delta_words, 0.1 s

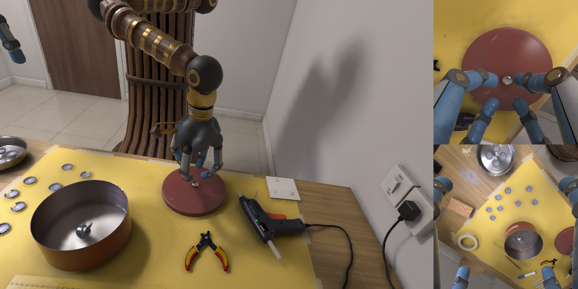R -482 179 492, 0 100 0, 100 0 -8, 195, tips 0 -110 179, 109 0 179, 0 109 179, -109 0 179. L -4 466 518, 0 100 0, -93 0 38, 41, tips 0 30 179, 29 0 179, 0 -30 179, -29 0 179. Camera 559, 7 58 81, 99 -13 0

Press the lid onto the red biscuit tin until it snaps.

R down 1 tipaway 0 L right 5 down 7 away 4 tipaway 0 close 1i500500500m500500499r500500500
